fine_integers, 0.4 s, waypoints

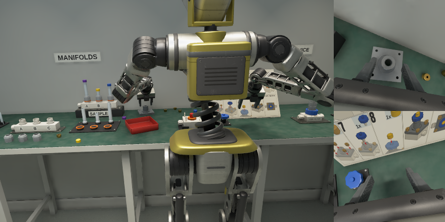R 392 -280 105, 52 -1 -85, -2 -100 0, 76. L 646 292 66, 56 9 -82, 19 -98 2, 60. Base. Camera -751 155 451, 95 0 -30, -1 -100 -3
39161,-27952,10499,30157,-308,8488,7646,64567,29182,6638,-29439,-2883,-9289,6007,0,0,0

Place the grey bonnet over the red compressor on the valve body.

39155,-27957,10499,30158,-307,8487,7646,65354,29508,3616,-29421,-3199,-9236,6007,-15,-2,1
